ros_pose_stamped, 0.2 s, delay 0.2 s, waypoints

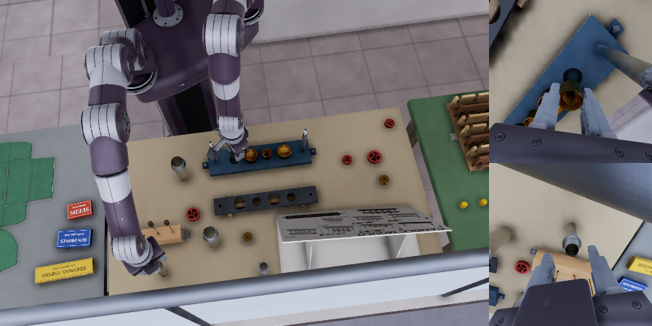R 492 -446 961, 0 1 -100, 0 -100 -1, 50. L 324 -51 872, -1 1 -100, -100 -1 1, 31. Base. Camera 870 -333 2162, -35 20 -91, 59 80 -5
right_pose: {position: {x: 0.4925, y: -0.4464, z: 0.9613}, orientation: {x: -1.000, y: -0.002, z: 0.002, w: 0.003}}
right_gripper: {position: 0.0500}
left_pose: {position: {x: 0.3244, y: -0.0509, z: 0.8717}, orientation: {x: 0.711, y: -0.703, z: -0.004, w: 0.000}}
left_gripper: {position: 0.0313}
base: {forward: 0.0000, left: 0.0000, turn_left: 0.000}

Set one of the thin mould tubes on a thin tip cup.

right_pose: {position: {x: 0.4857, y: -0.4478, z: 0.9361}, orientation: {x: -1.000, y: -0.007, z: 0.002, w: 0.003}}
left_pose: {position: {x: 0.3226, y: -0.0622, z: 0.8563}, orientation: {x: 0.711, y: -0.703, z: -0.005, w: 0.000}}
left_gripper: {position: 0.0001}
base: {forward: 0.0003, left: -0.0005, turn_left: 0.001}
